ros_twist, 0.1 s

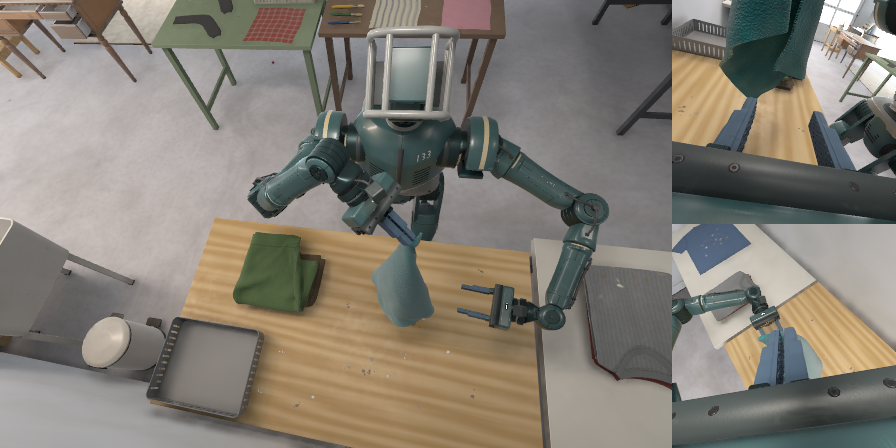R 442 24 1434, 35 71 -62, 90 -44 0, 4. L 447 212 1052, -15 -97 -20, -99 15 4, 57. Base. Camera 705 -2 2035, -41 -17 -90, -15 98 -11

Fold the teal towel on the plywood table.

right_twist: {linear: {x: 0.000, y: 0.000, z: 0.000}, angular: {x: 0.00, y: 0.00, z: 0.00}}
right_gripper: {position: 0.003}
left_twist: {linear: {x: 0.069, y: -0.107, z: 0.007}, angular: {x: -0.26, y: 0.00, z: -0.52}}
left_gripper: {position: 0.056}
cmd_vel: {linear: {x: 0.000, y: 0.000}, angular: {z: 0.00}}
